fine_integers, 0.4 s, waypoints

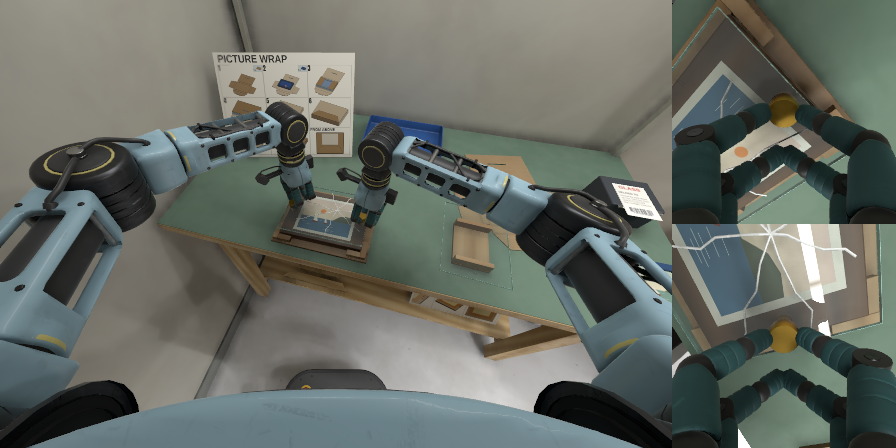R 500 -82 66, 0 0 -100, 86 -51 0, 16, tips 18 -16 129, 19 16 130, -19 4 126, -19 -5 126. L 566 99 65, -1 0 -100, 85 53 -1, 16, tips 18 16 130, 19 -17 130, -19 -5 126, -19 5 126. Base. Head 0 55. Camera 128 0 575, 57 0 -82, 0 -100 0
49983,-8163,6556,-27305,-15528,-73,1587,1789,-1588,12927,1857,1618,13025,-1857,410,12571,-1857,-522,12583,56598,9938,6512,-15214,-27405,50,1599,1798,1557,12963,1857,-1662,13023,-1857,-480,12592,-1857,451,12575,0,0,0,12,9610

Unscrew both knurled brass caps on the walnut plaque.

51933,-8191,6701,-15211,-27489,-80,87,1859,1551,11097,1857,-2870,9527,-1857,-2680,9980,-1857,2657,10083,57427,11675,6646,1291,-31358,36,153,1832,-1563,11118,1857,2812,9634,-1857,2640,10017,-1857,-2648,10006,-9,13,1,16,9589
